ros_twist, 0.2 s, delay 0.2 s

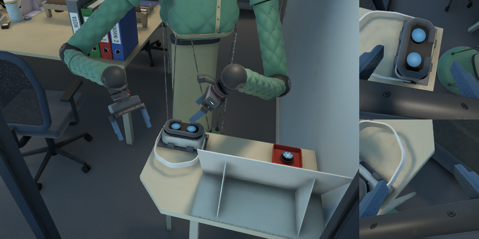R 645 -358 136, 48 28 -83, 50 -86 0, 110. L 601 -120 178, -22 -56 -80, -93 37 0, 110. Camera 1489 -295 855, -77 10 -63, 12 99 0

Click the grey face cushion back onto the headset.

finished: true
